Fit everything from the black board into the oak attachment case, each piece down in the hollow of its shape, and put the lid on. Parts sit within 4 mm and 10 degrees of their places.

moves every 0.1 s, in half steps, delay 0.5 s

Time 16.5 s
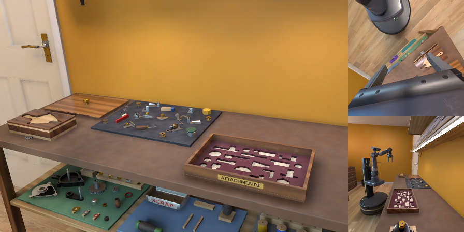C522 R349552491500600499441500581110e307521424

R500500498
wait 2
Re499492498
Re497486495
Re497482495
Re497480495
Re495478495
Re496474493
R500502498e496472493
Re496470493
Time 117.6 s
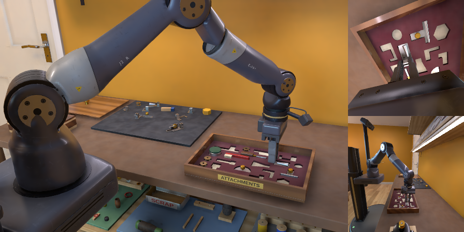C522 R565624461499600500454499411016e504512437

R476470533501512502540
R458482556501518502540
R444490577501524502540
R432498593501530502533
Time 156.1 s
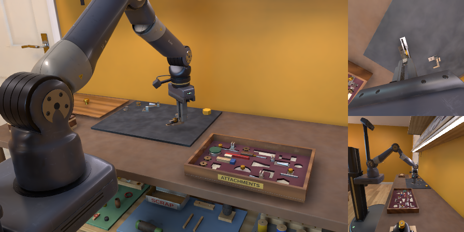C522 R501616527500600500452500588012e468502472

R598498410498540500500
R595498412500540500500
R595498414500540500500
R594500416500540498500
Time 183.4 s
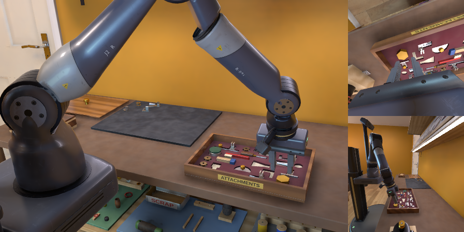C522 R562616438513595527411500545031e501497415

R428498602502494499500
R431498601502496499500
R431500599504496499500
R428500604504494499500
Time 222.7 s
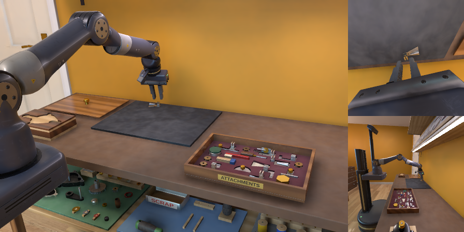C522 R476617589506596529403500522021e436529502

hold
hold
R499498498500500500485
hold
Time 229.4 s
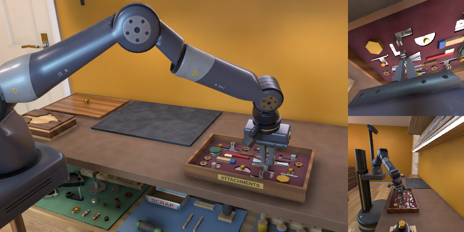C522 R559621454513596527411500545009e479521432

hold
R498498500500500500506
hold
hold
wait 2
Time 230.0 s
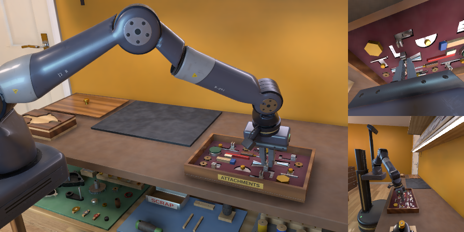C522 R559623454513595527411499545009e480522431

R498494500498500501500
R498488500
R498470500493500502500
R496452499491500504529
R486430505488496505500
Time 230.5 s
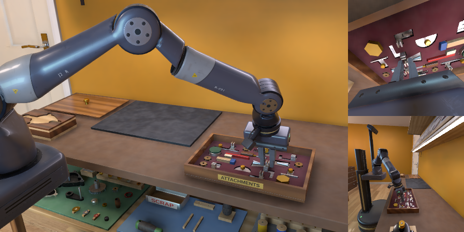C522 R559623454513596527411499545015e480522431

R476418515486488507500
R457414535486478507500
R438420551484470506500
R423438562485462504500
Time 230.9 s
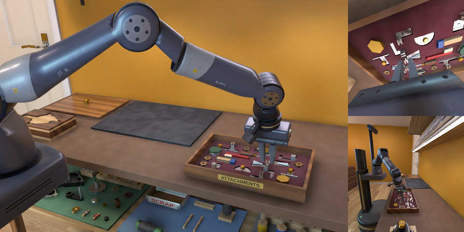C522 R559618454511597523411499545015e479521432

R421460565485458503500
R428478559487462503500
R444492544489472503500
R465498526491482502500
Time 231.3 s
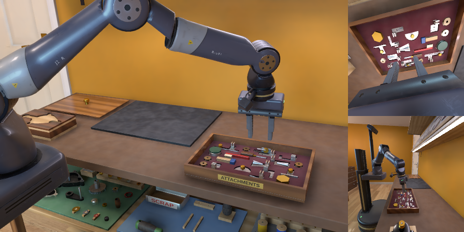C522 R552601459505599514406499534044e474511436

R482498514494490501500
hold
hold
hold
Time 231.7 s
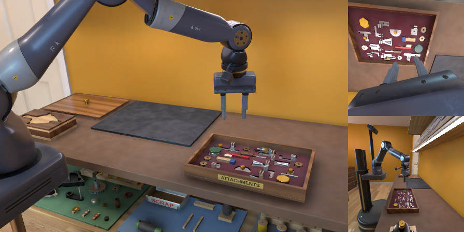C522 R536593472500600504400500506044e464499445

R498500500
hold
R493498504
R485498511
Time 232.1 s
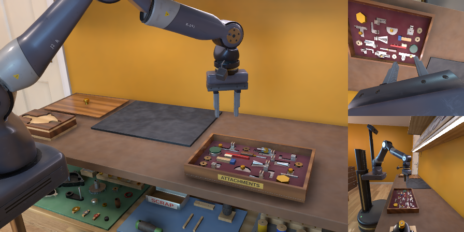C522 R533593475499600500400499500044e462497449

R466498529502502499500
R445498548504502499500
R426498569504500501500
R412498582504500501500
R407498587506500499500
R403498588506500499500
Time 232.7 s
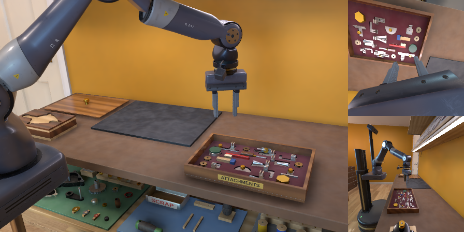C522 R532593476500600500400500500044e461497449

R405498586506500501500
R405498588508500502500
R407500589508498500500
R407500587508498500500
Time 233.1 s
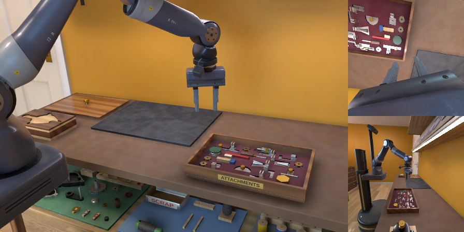C522 R517593490500600503400500501044e453491455

R405498586510500500500
R407496587510500500500
R405498588510500502500
R405500588510500502500
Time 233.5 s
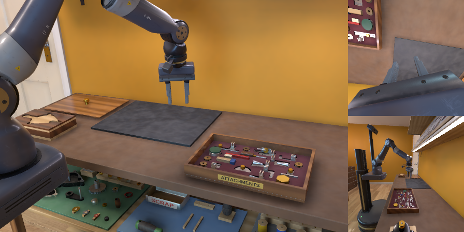C522 R495593510500600507400500501044e442485463

R407498589510500500500
R404498590510500500500
R405498588508500500500
R407498589510500500500
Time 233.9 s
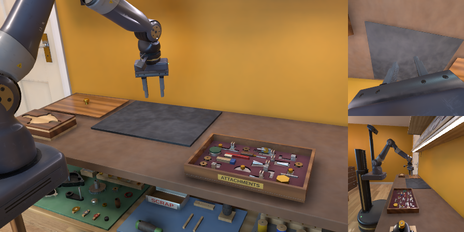C522 R475593530500599514400500500044e432484470

R405498588510500500500
R405498588508498500500
R408498585508498502500
R407500587508500502500
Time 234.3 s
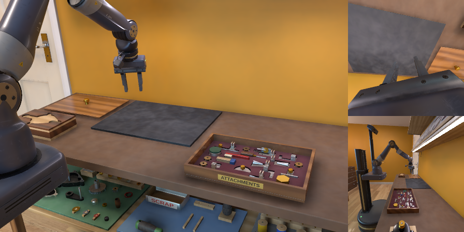C522 R454594550500598520400500500044e423485478

R407506587508500500500
R407518587508500500500
R407542587508500502500
R412562582506500501500
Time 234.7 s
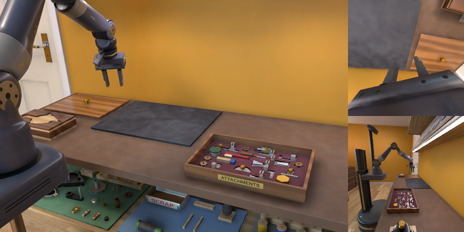C522 R433593570501597526400501500044e413489487

R423568570
R440560553504500499500
R465540533
R484520515504498501500
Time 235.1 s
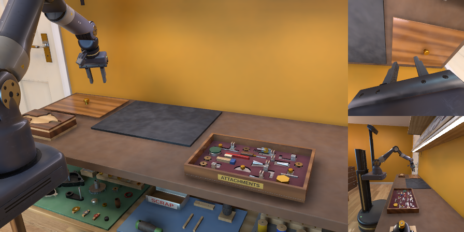C522 R412596590500595531400500500044e403499498

R497506505
R500500500502500500500
hold
hold
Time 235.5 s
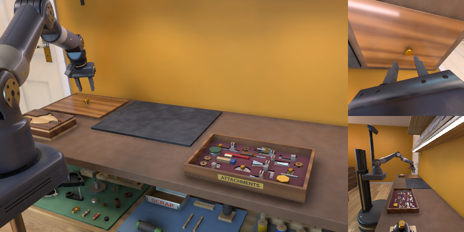C522 R395610606501594533400500500044e394519509

hold
hold
R503496497
R505496495
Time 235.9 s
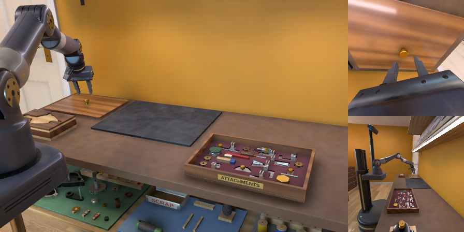C522 R392613608500594535400500500044e393523511

hold
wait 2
R502516499
R502536499
R502546499
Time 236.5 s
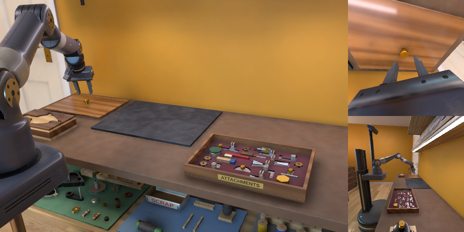C522 R393613608500594535400500500044e394522510

R500540498
R501530496
R500516498
R500504498
hold
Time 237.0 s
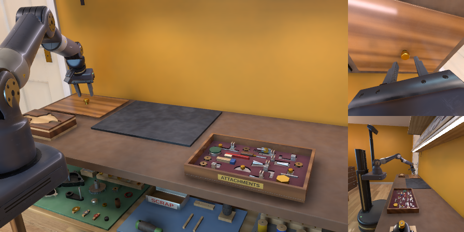C522 R393617608500594534400500500044e394525511

R501498496500500500472
hold
hold
hold
